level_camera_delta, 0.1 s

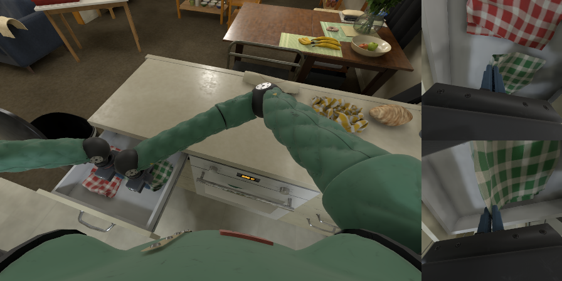R -265 712 262, 0 100 0, 30 0 95, 5. L -385 701 302, 0 100 0, 29 0 96, 2. Base. Head 0 55. Camera 1581, 0 82 57, 100 0 0

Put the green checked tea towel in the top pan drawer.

R494517483500500500502 L495517483500500500499 B500500500
